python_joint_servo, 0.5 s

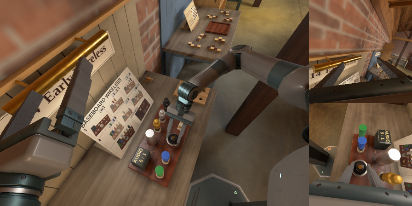R joints 51 57 -71 127 -103 63 -23, 457 -163 97, 4 49 -87, 100 -7 0, 48. L joints 82 45 -52 120 71 -39 -130, 633 34 617, 54 -84 -7, -76 -52 40, 128. Torso joints 831. Base. Camera 377 123 800, 30 -51 -81, -90 -42 -7
right.servo_j([0.895, 1.003, -1.233, 2.211, -1.805, 1.096, -0.400])
right.gripper.move(0.048)
left.servo_j([1.425, 0.779, -0.901, 2.095, 1.237, -0.689, -2.268])
left.gripper.move(0.128)
torso.move(0.831)
base.move(0.000, 0.000, 0.000)

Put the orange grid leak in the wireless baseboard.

right.servo_j([0.963, 1.051, -1.169, 2.253, -1.741, 1.144, -0.292])
left.servo_j([1.425, 0.778, -0.901, 2.096, 1.236, -0.689, -2.266])
